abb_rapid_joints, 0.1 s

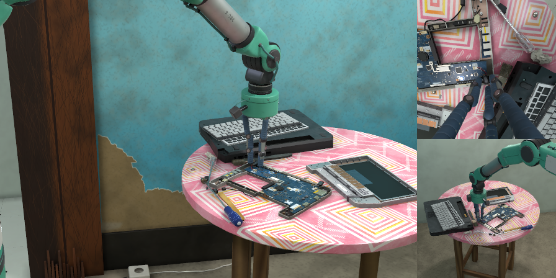R joints -32 56 23 52 0 49 -40, 808 488 26, 0 -1 -100, -95 30 0, 23. Torso joints 164. Camera 347 -1217 821, 17 91 -39, 98 -18 1
MoveAbsJ [-32.2,56.2,22.7,52.5,-0.3,48.8,-40.2], vmax, fine, tool0;
g_MoveTo 22.6;
Set_torso [163.9];

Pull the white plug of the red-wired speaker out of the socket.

MoveAbsJ [-32.2,56.2,22.8,52.5,-0.3,48.8,-40.2], vmax, fine, tool0;
g_MoveTo 30.7;
